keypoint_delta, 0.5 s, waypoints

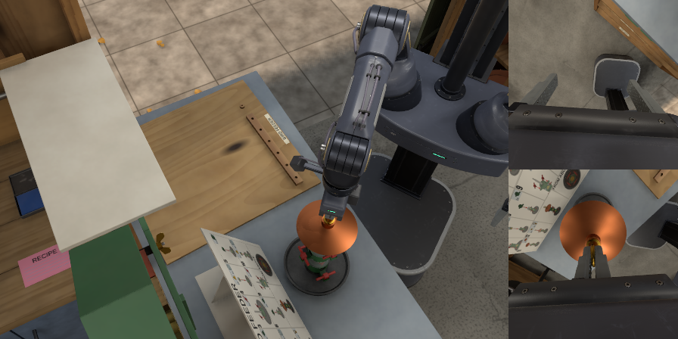R 166 988 501, 0 100 0, 29 0 96, 5. L 577 1004 455, 0 100 0, -85 0 53, 110. Base. Camera 1306, 0 85 52, 100 0 0

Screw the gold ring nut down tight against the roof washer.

R500501498482501467520500536 L500500500 B500500500
